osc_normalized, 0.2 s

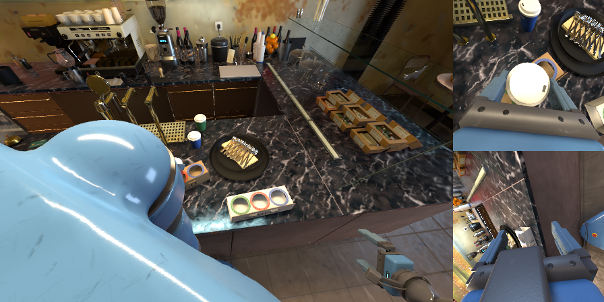R 470 -211 1098, 54 45 -71, -54 -45 -71, 94. L 269 539 1092, 55 27 -79, 44 -90 0, 81. Base. Head 41 49. Camera 89 52 1709, 50 43 -75, 66 -75 0

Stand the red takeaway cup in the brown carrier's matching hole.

[0.000, 0.000, 0.000, 0.000, 0.000, 0.000, -1.00, -0.002, -0.002, -0.057, 0.000, 0.000, 0.000, -0.66, 0.000, 0.000, 0.000, 0.000, 0.000]
